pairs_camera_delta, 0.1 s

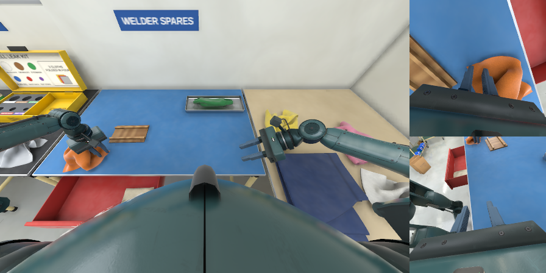R 144 58 499, -82 34 45, 1 -79 61, 41. L -459 71 612, 0 61 79, -71 56 -43, 20. Base. Head 0 52. Camera 1337, 0 -62 -78

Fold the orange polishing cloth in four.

R: position x=+0 y=+0 z=+0 | L: position x=-2 y=+3 z=+0 rotation rx=-0.5 ry=+0.0 rz=+0.0 grip=-4 | base forward=+0 left=+0 turn_left=+0.0
